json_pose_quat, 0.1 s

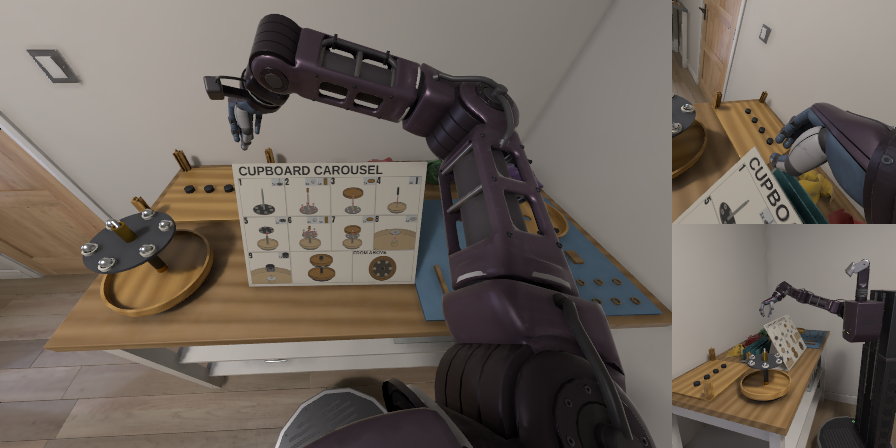R 580 -59 317, 15 27 -95, 98 10 18, 15, tips 13 26 103, 18 52 105, 3 54 105, -11 55 102, -23 56 92. Base. Head -26 47. Camera 123 -38 528, 61 -30 -73, -45 -90 0
{"arm": {"position": [0.580, -0.059, 0.317], "rotation": [0.032, -0.653, -0.742, -0.151], "gripper": 0.015, "thumb": [0.013, 0.026, 0.103], "index": [0.018, 0.052, 0.105], "middle": [0.003, 0.054, 0.105], "ring": [-0.011, 0.055, 0.102], "little": [-0.023, 0.056, 0.092]}, "base": [0.000, 0.000, 0.000], "head": [-0.461, 0.821]}

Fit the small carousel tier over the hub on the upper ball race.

{"arm": {"position": [0.582, -0.119, 0.321], "rotation": [0.015, -0.681, -0.714, -0.159], "gripper": 0.003, "thumb": [0.014, 0.035, 0.102], "index": [0.018, 0.048, 0.104], "middle": [0.003, 0.052, 0.105], "ring": [-0.011, 0.056, 0.102]}}
